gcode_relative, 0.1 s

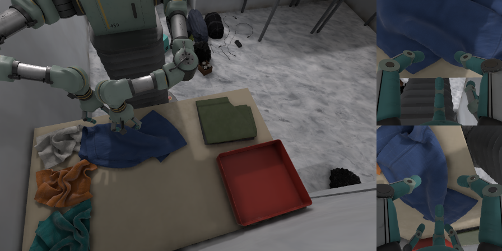R 389 -198 140, 6 5 -100, -46 89 2, 69, tips 0 -43 146, 37 21 146, -37 21 146. L 472 -90 151, 1 0 -100, 47 -88 1, 60, tips 0 38 147, 32 -19 147, -33 -19 147. Base. Camera 885 30 897, -41 16 -90, 28 96 5

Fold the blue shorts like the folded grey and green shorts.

T1 G91 G1 X-1.0 Y-3.9 Z0.2 A-0.3 B0.2 C3.0 S69.4
T2 G91 G1 X-4.5 Y6.6 Z0.1 A0.3 B-0.3 C3.6 S59.8
